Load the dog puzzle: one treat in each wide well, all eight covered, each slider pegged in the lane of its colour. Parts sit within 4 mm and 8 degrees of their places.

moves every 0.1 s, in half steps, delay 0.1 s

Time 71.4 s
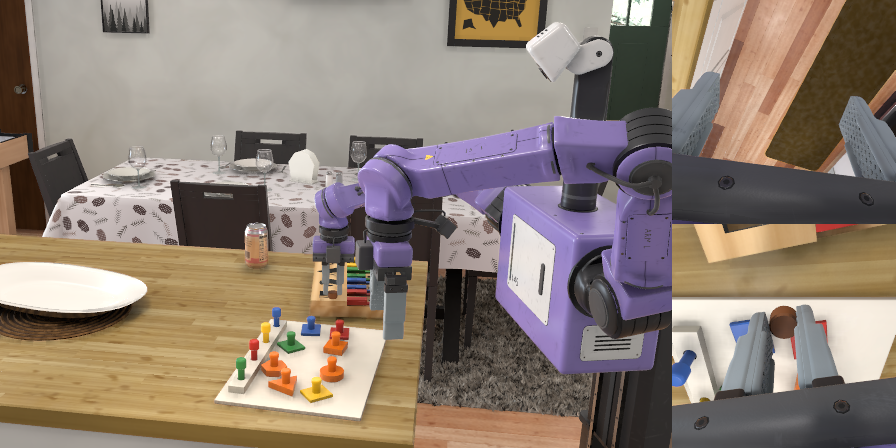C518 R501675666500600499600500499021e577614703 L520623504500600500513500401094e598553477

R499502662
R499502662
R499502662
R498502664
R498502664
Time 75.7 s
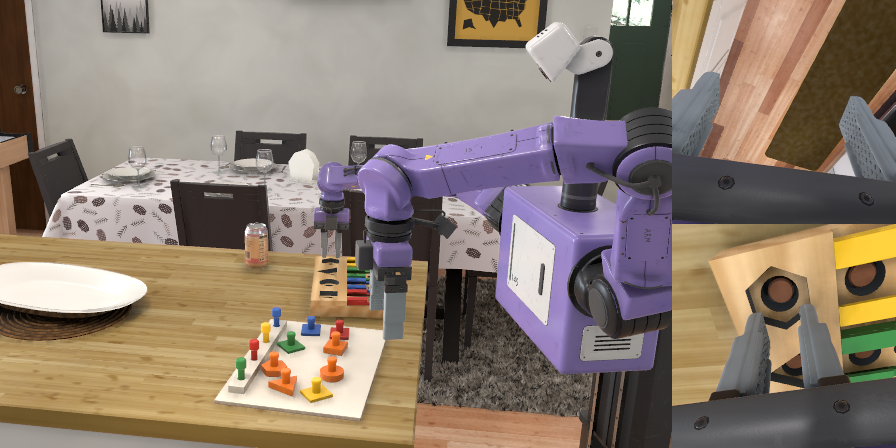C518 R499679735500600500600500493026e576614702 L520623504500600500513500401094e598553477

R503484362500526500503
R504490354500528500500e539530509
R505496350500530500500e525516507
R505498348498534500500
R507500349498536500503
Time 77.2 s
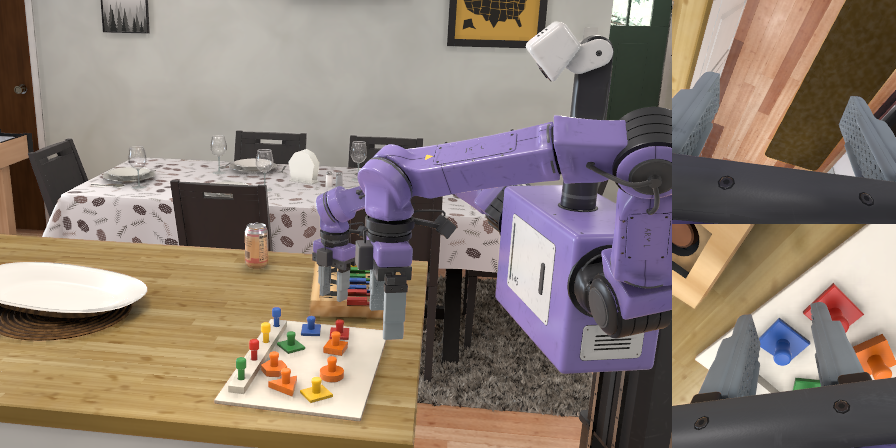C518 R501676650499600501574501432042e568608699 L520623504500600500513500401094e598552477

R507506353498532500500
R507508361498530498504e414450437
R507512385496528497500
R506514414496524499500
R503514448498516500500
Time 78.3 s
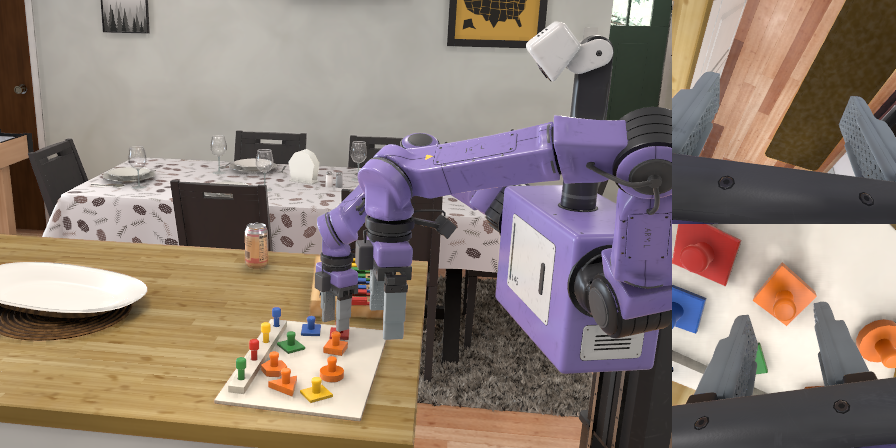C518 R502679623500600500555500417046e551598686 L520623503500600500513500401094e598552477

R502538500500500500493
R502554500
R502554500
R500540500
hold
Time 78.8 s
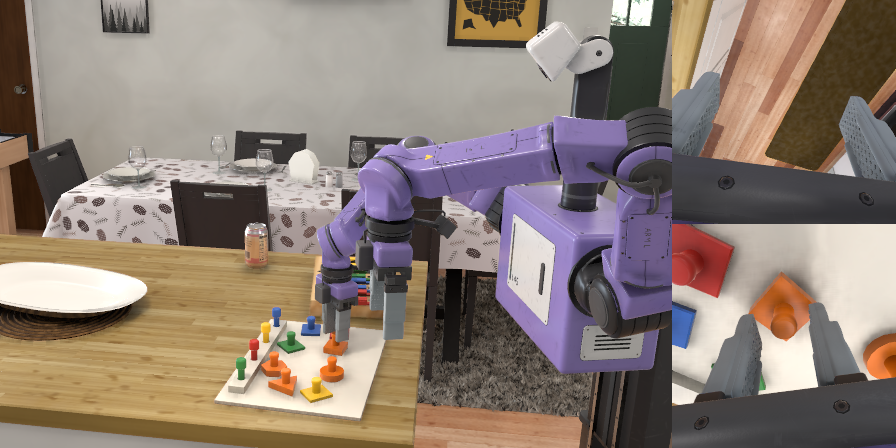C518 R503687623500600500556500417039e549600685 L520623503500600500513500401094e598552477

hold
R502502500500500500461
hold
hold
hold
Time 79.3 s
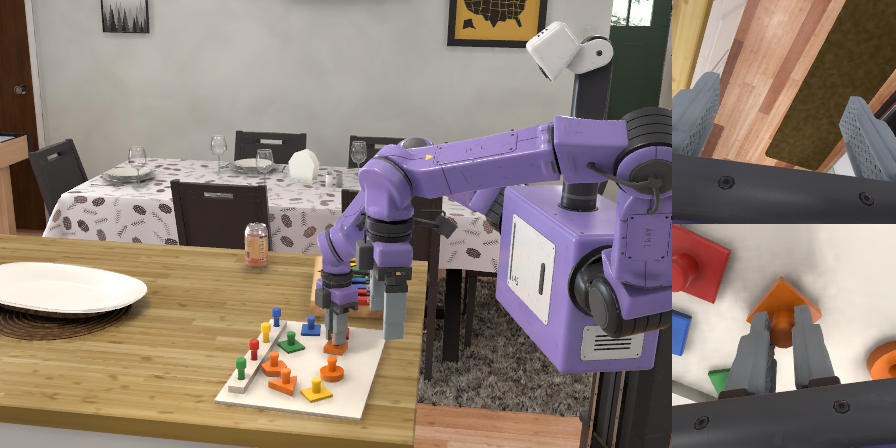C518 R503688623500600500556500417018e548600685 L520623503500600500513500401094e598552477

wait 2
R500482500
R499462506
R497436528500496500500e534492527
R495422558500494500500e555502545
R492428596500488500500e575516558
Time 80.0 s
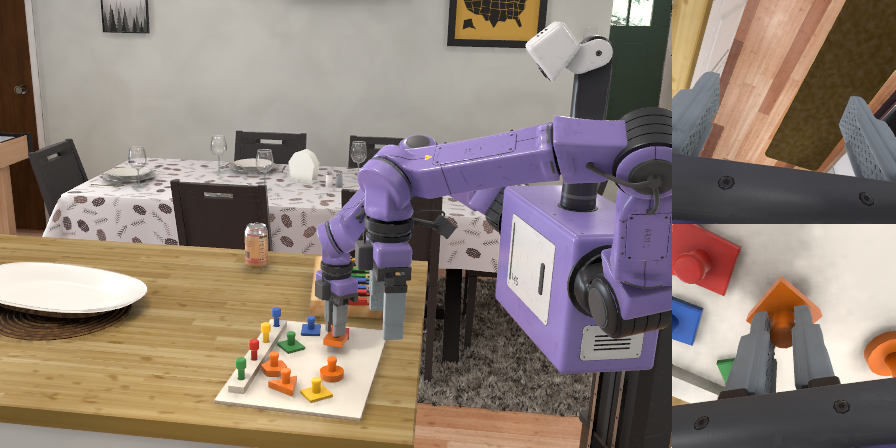C518 R502682624500600500556500417018e550599686 L520623503500600500513500401094e598552477

R491446624500484500500e584534562
R490470645500480500500e588550561
R488486652502478498500
R488496656502478498500
R488500656502478498500
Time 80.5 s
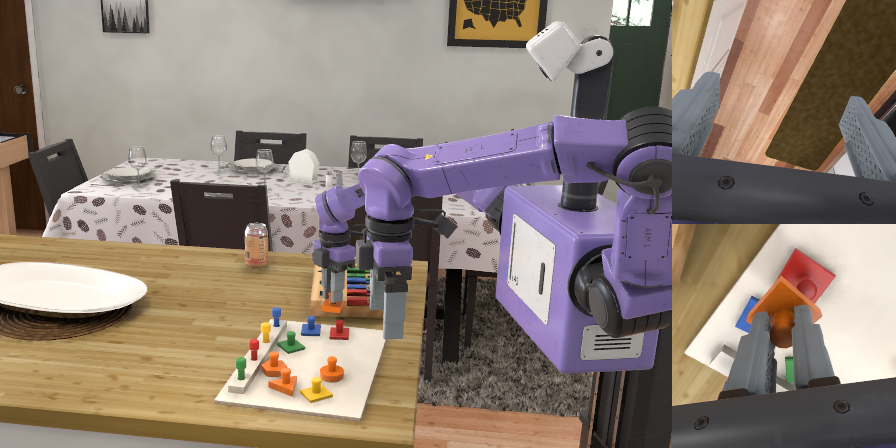C518 R500673652500600499566500425018e569607699 L520623504500600500513500401094e598552477

R488504654502478500500
R489508646502478500500
R492512621502482500500
R494516590502484500500
R496514556
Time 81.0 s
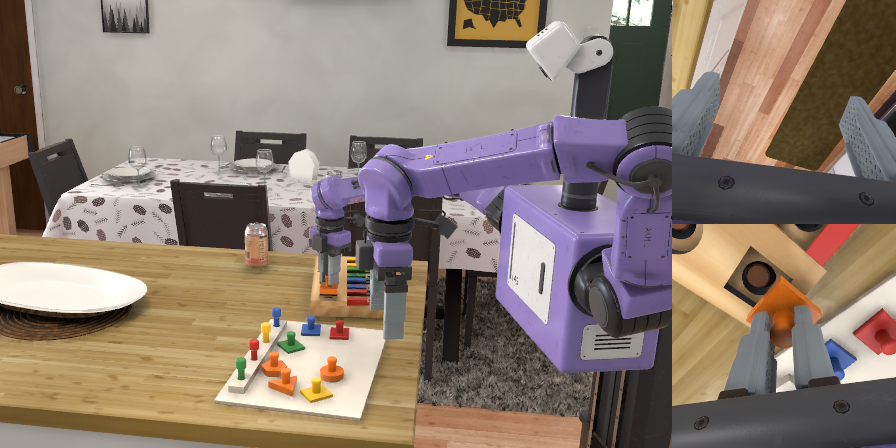C518 R498674676500600499575500434018e577614703 L520623504500600500513500401094e598552477

hold
hold
hold
hold
R500508500
R502516498
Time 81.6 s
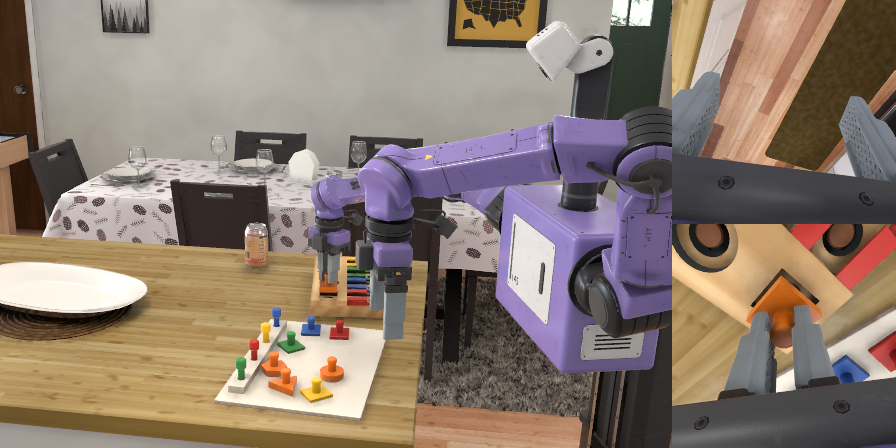C518 R498676681500600500577500437018e579615703 L520623503500600500513500401094e598552477

R502524498500500498500
R500526498
R500528500
R500526500
R500520500
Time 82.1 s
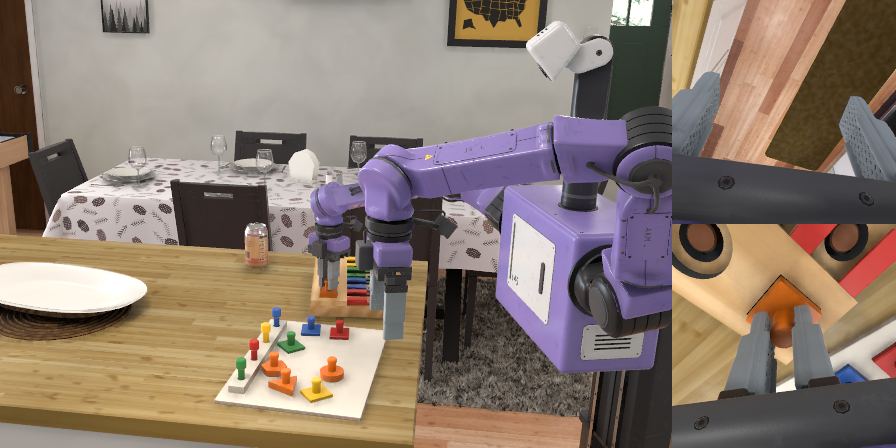C518 R498680681501600500577500437018e578615703 L520623503500600500513500401094e598552477

hold
hold
hold
hold
R500502500500500500528
hold
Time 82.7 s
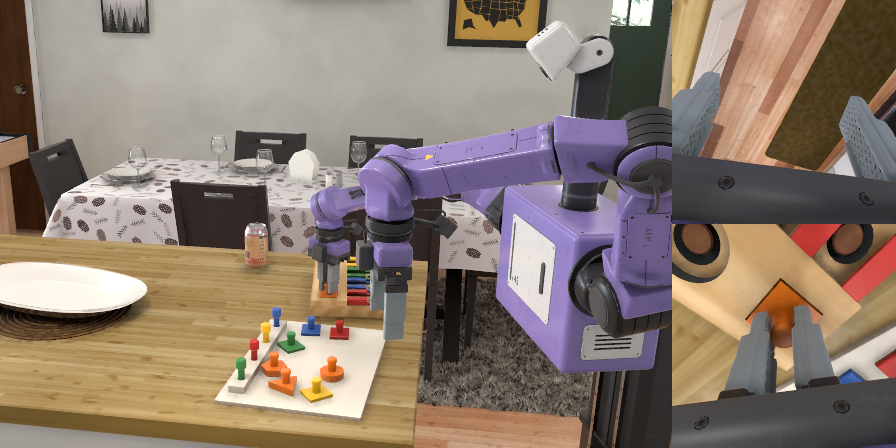C518 R498682681500600500577500436023e578615703 L520623503500600500513500401094e598552477

hold
hold
R502496498
R500482498
R500466498
R498452491
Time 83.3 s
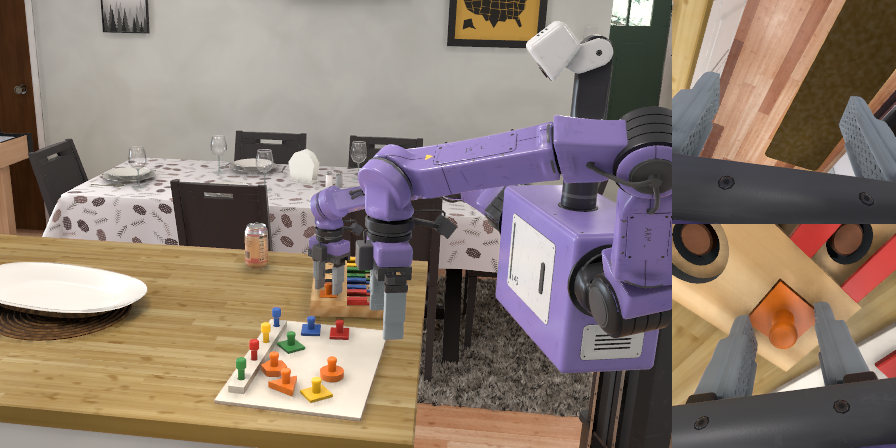C518 R498682681500600500577500436046e578615703 L520623503500600500513500401094e598552477

R494446479
R482452444500502500500
R470464407
R460478377500504500500
R455488358e409436455
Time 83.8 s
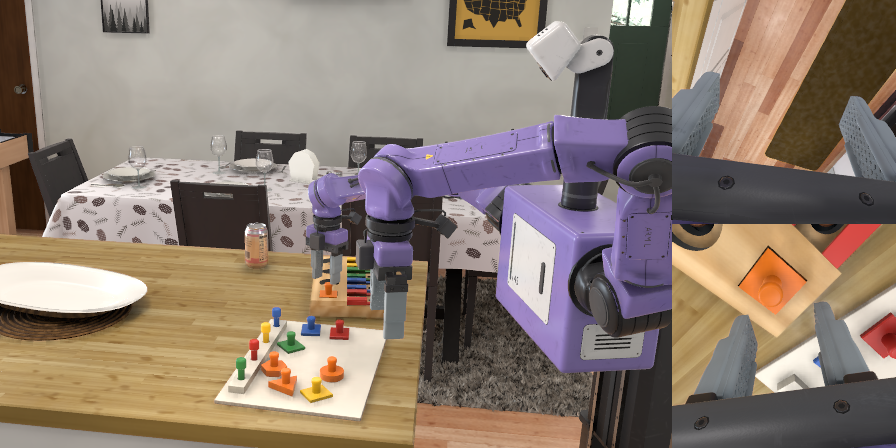C518 R496673675500600500577500436046e575612702 L520623504500600500513500401094e598552477

R452494351500506500500e399438441
R453498347498506500500e397444430
R453500347498506500500e399450420
R453500347498506500500
R453502347498506502500
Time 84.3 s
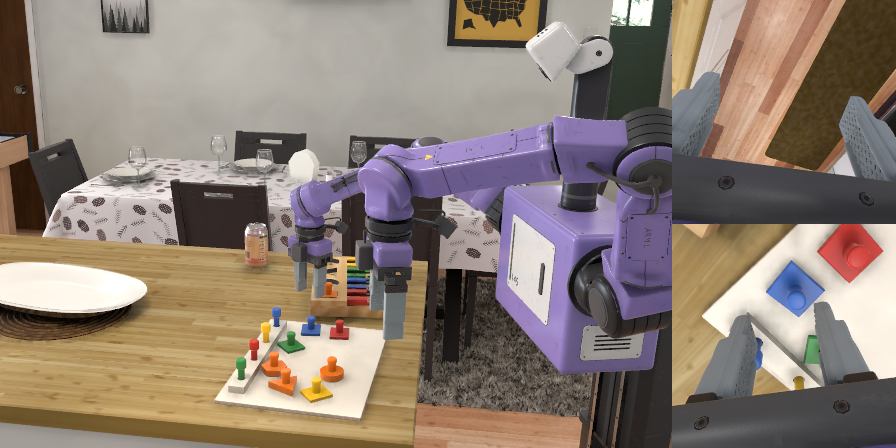C518 R486671644501600501574500433046e552598687 L520623504500600500513500401094e598552477

R451500347498506502500
R453502347498506502500e417480389
R453504347e422492384
R454514351500504502500e428506381
R456524362498506502500
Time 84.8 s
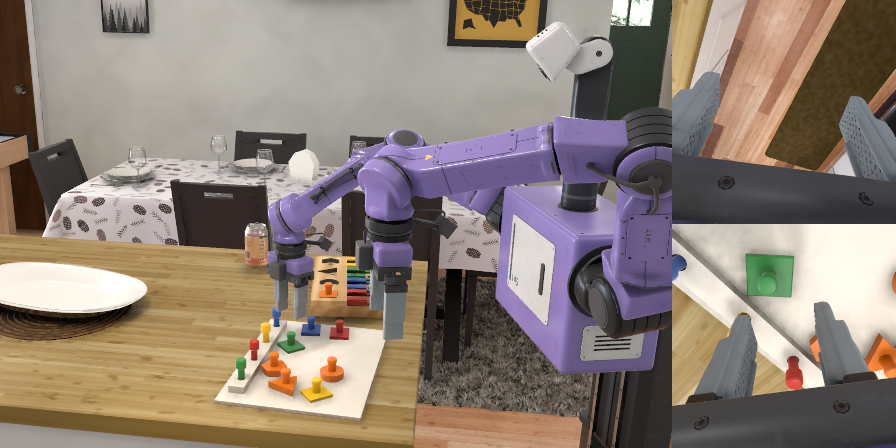C518 R477672618501600500572500431046e538593670 L520623503500600500513500401094e598552477

R467536392
R477540427498504502500
R487532461
hold
hold
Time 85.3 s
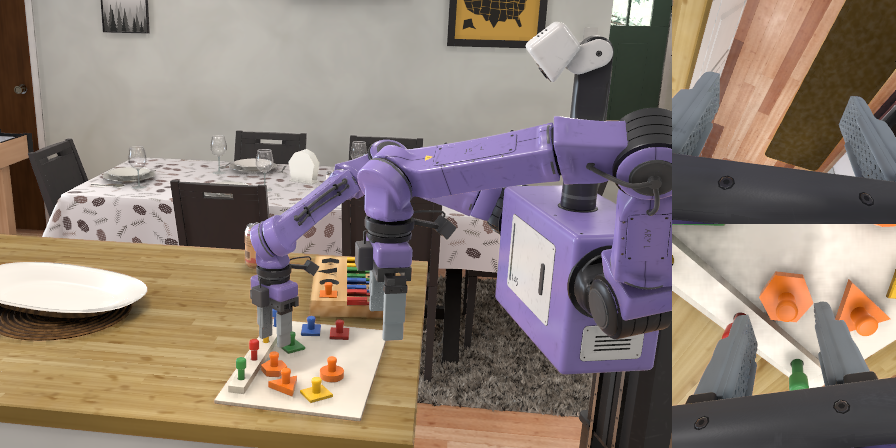C518 R471678597500600500570500429046e529597652 L520623503500600500513500401094e598552477

hold
hold
hold
R500520500500500500495
R502540502500500500493
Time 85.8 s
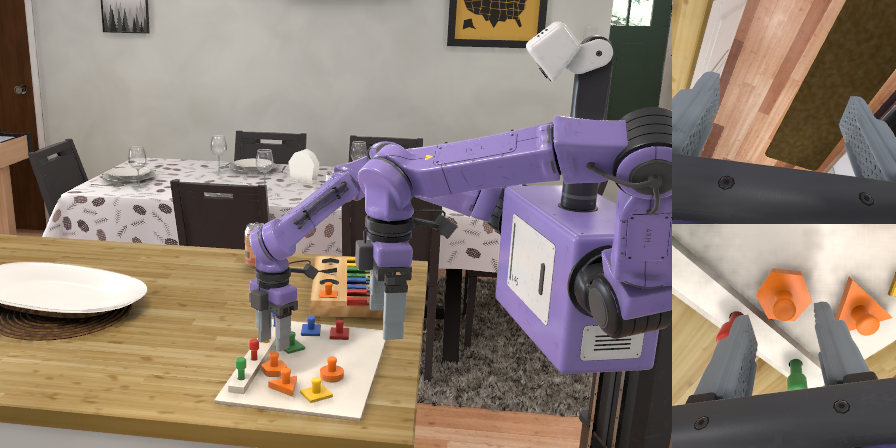C518 R471678597500600500570500428046e529597652 L520623503500600500513500401094e598552477

R502554502
R502554500
R502540500
hold
hold
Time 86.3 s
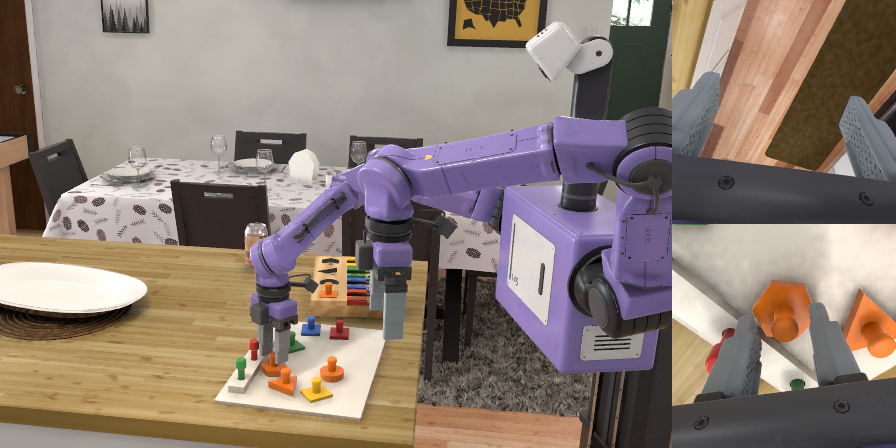C518 R471687597500600500570500428039e528601651 L520623503500600500513500401094e598552477

R500502500500500500461
R500502500
hold
hold
hold
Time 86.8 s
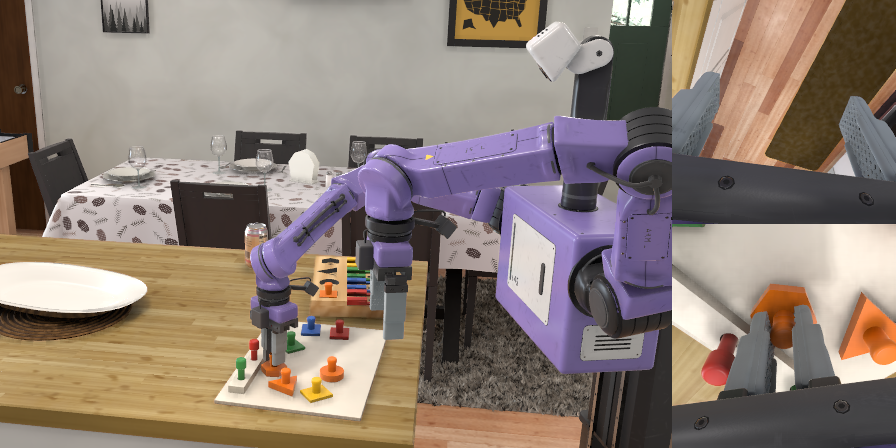C518 R471688597500600500570500428019e527601651 L520623503500600500513500401094e598552477

hold
R500484500e501498504
R500462502e506488511
R501426514500502500500e514468523
R506400534500504500500e524452537
R512394565500508500500e537448562
R521406595500510500500e548456582
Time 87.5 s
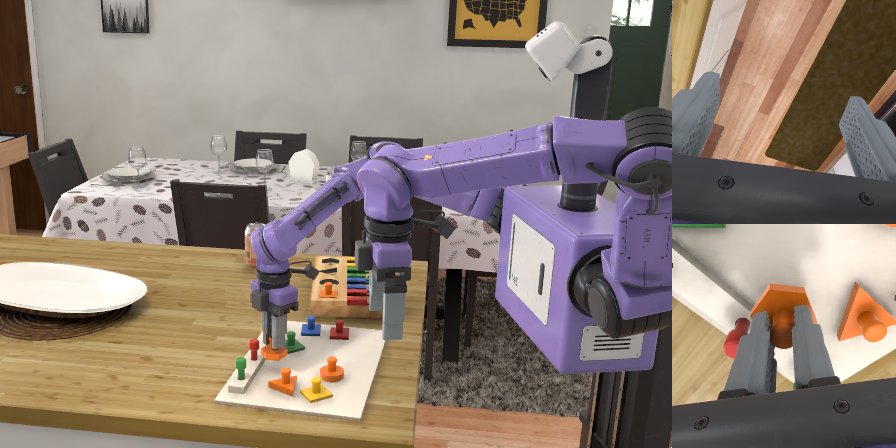C518 R472675601500600500569500427019e531595656 L520623503500600500513500401094e598552477

R526434625500510498500e557472598
R529460642500512498500e562490605
R529482652500512498500
R531494654500514498500
R531498654502514498500
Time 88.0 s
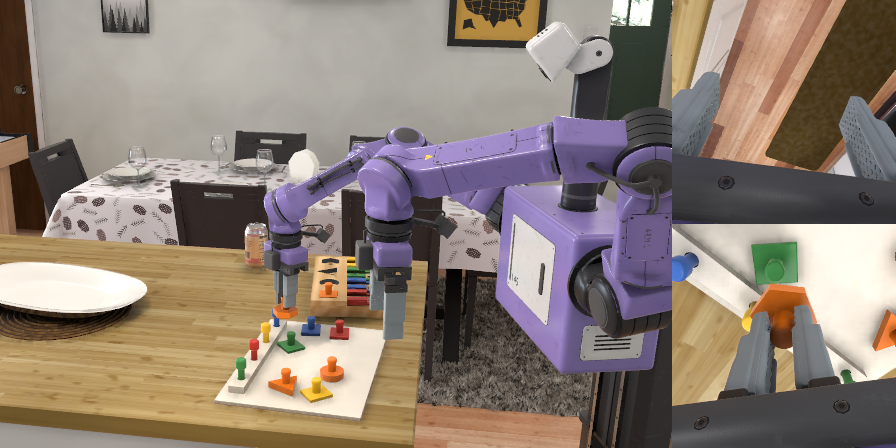C518 R476666624500600499563500423019e540592672 L520623504500600500513500401094e598552477

R533500654502514498500e577528589
R533502654502514498500
R532502656500516498500
R532502656500516500500
R532502656500516500500
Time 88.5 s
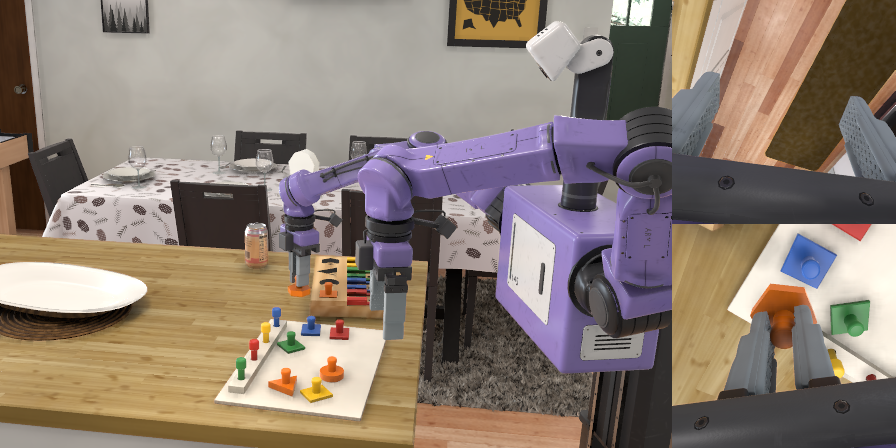C518 R483666657500600499555500416019e558598692 L520623503500600500513500401094e598552477

R532502656502516500500
R532502656502516498500
R530502656502516498500
R530504656500516498500
R530502656500516498500
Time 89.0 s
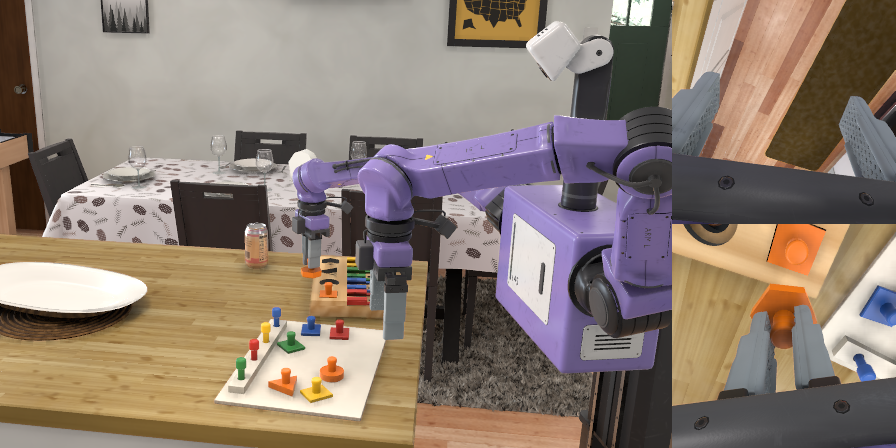C518 R488666684500600499547500412019e569605699 L520623503500600500513500401094e598552477

R532502656502516498500
R534502657502516498500
R534502657502514500500
R532506658502514500500
R532510656502514500500
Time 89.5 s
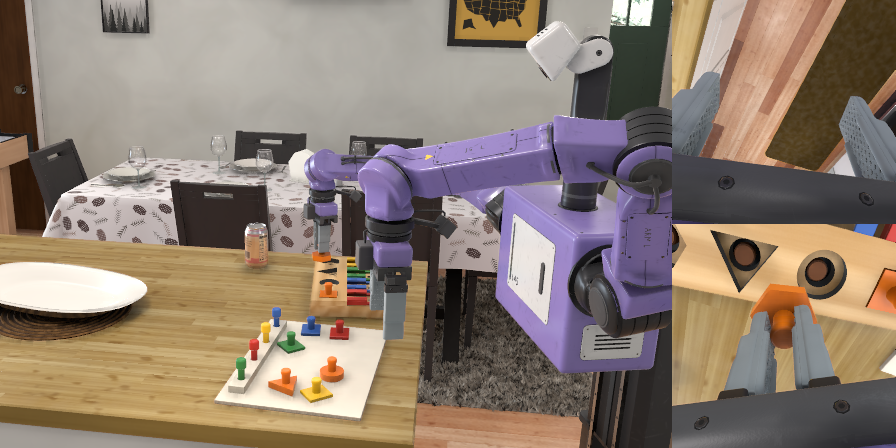C518 R494666713500600499537499407019e577612703 L520623503500600500513500401094e598552477

R531524650502514498500
R528536635502512498500
R522546604502510498500
R514548568502508500500
R506536536
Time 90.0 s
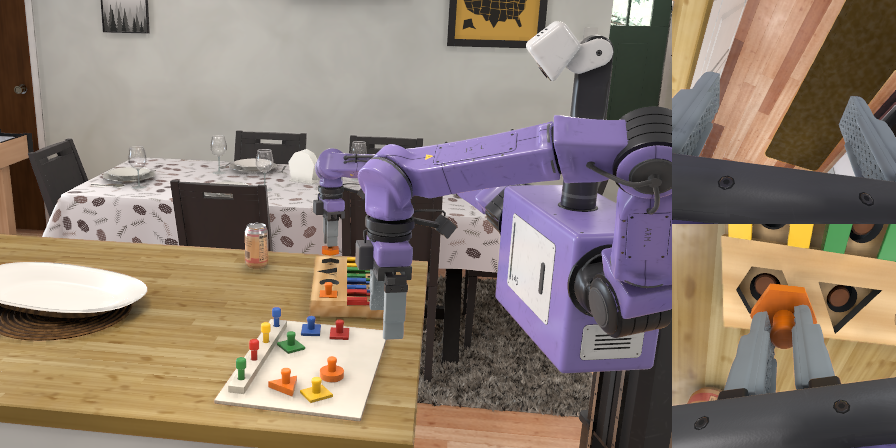C518 R499672739501600499530499405019e574611702 L520623504500600500513500401094e598552477

R503522517
hold
hold
hold
R500508500
R498516500
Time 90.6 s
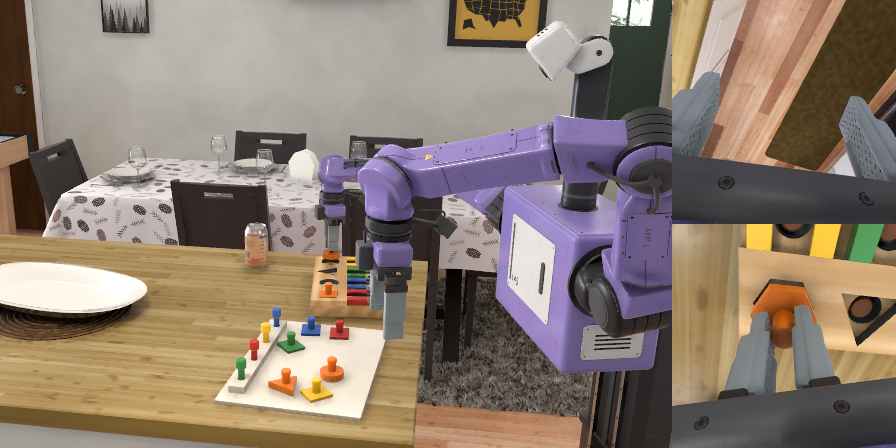C518 R499676742500600500528500404019e572611701 L520623504500600500513500401094e598552477

R498524500
R498528500
R500528500
R500526500e496512501
R500518500e498510500
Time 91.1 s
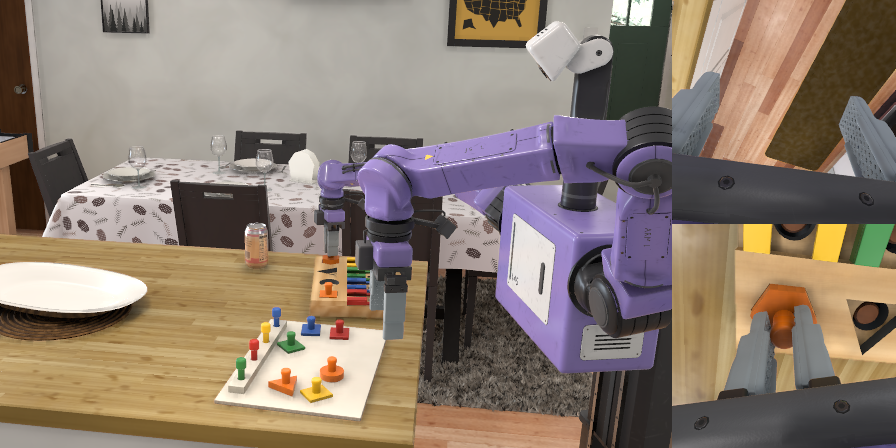C518 R499680742500600500528500404019e571611700 L520623504500600500513500401094e598552477

hold
hold
hold
hold
R500502500500500500528
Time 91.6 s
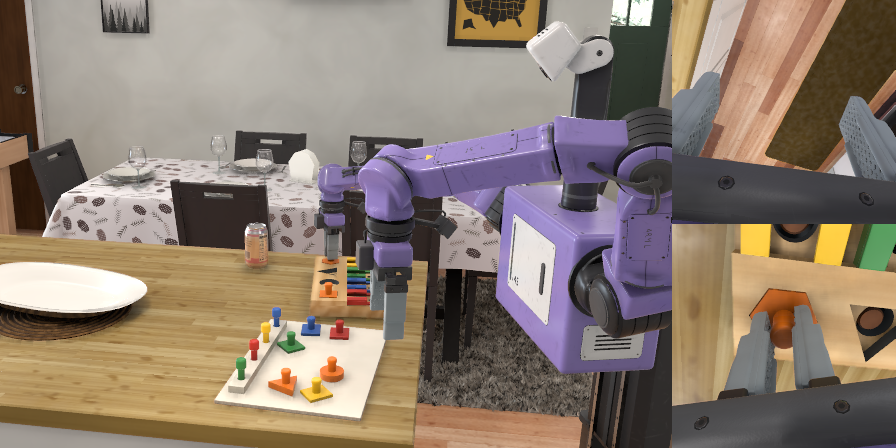C518 R499682742500600500528500404019e570612700 L520623503500600500513500401094e598552477

hold
hold
hold
R500496498
R500482500
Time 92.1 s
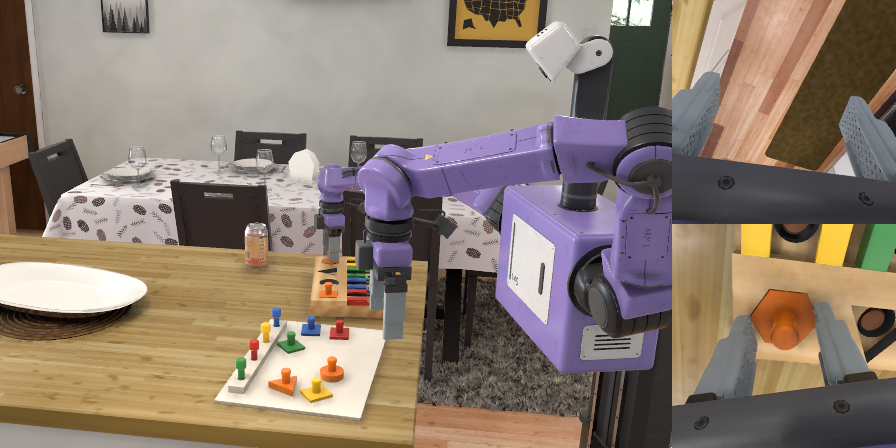C518 R499682742500600500528500404047e571612701 L520623504500600500513500401094e598552477

R500468498
R499452492
R502448476
R503452440
R502464403500498500500
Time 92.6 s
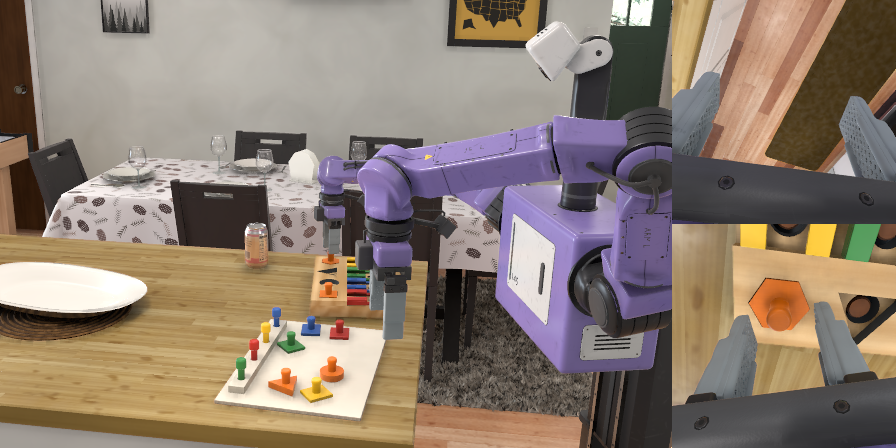C518 R499675740500600500528500404047e573612701 L520623504500600500513500401094e598552477

R501476370
R502486354500496500500
R502494346
R503498342500496500500
R503500340
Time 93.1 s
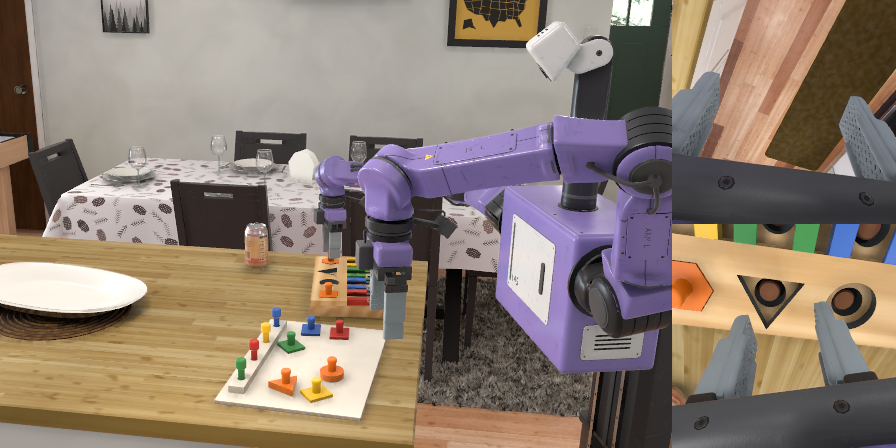C518 R499671712500600501530501405047e583619704 L520623504500600500513500401094e598552477

R503500338498496500500
R505502338498496498500
R505502338498496498500
R503502338498496498500
R503502338498494500500
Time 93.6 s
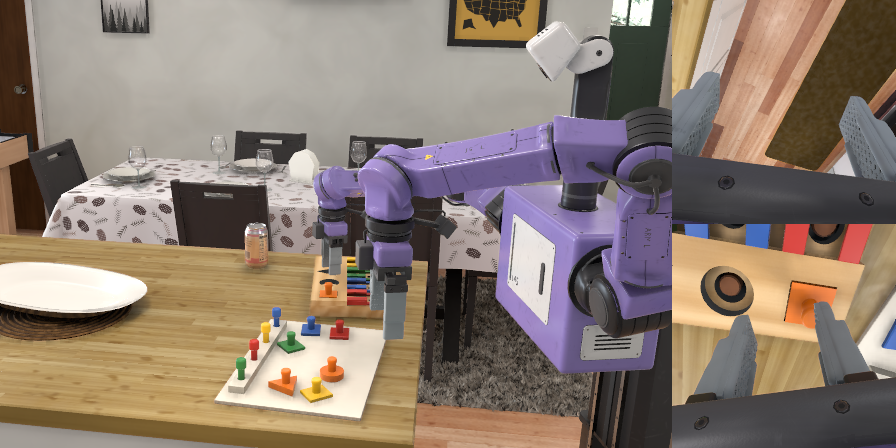C518 R499671682500600501532501405047e580617704 L520623504500600500513500401094e598552477

R503502338
R505502338498494500500
R505502338
R505502338496496497500
R505504338496496497500e409434443
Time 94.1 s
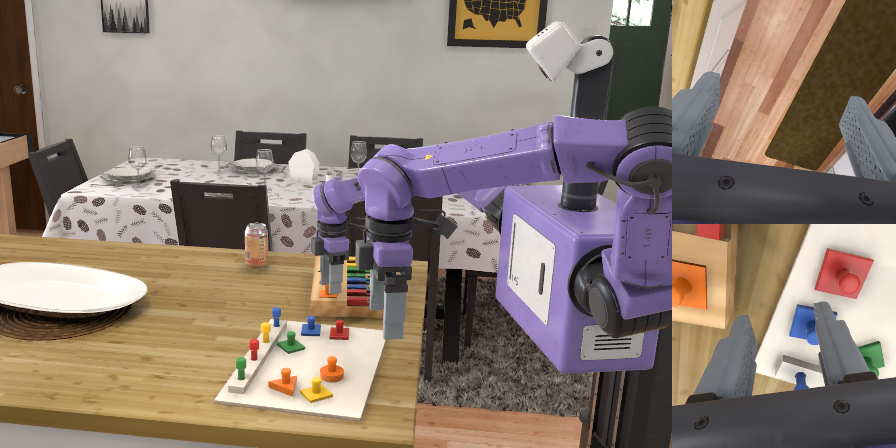C518 R500671654499600501535501406047e571608700 L520623504500600500513500401094e598552477

R505504338498496500500e407438432
R505504338498496500500e405446421
R505504338498496500500e406448412
R503504338498494500500e408454402
R503506338e412462392
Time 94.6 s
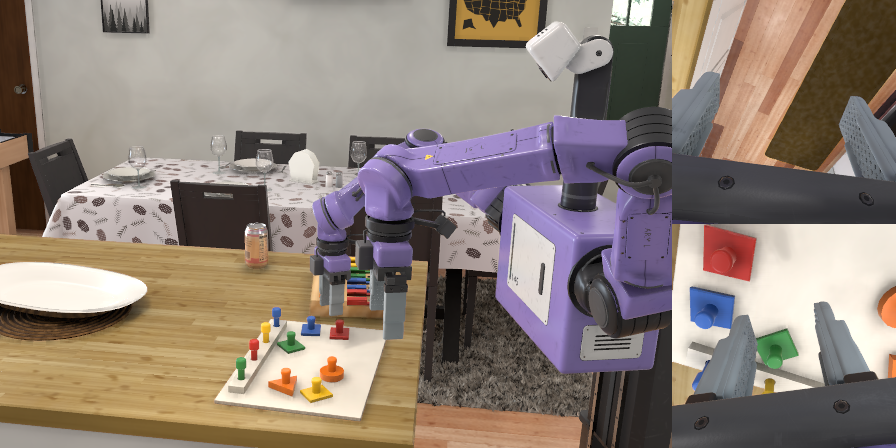C518 R500671624500600501537501407047e553595687 L520623504500600500513500401094e598552477

R505516342e417474387
R505528352496496499500
R505538385
R505544420496496499500
R504534456
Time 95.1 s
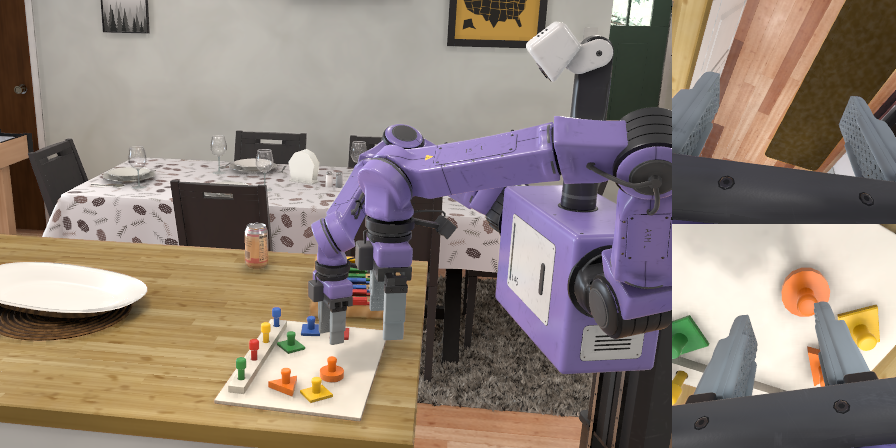C518 R500676595500600501540501408047e536590664 L520623503500600500513500401094e598552477

R502522480
hold
hold
hold
hold
R502520500500500500494
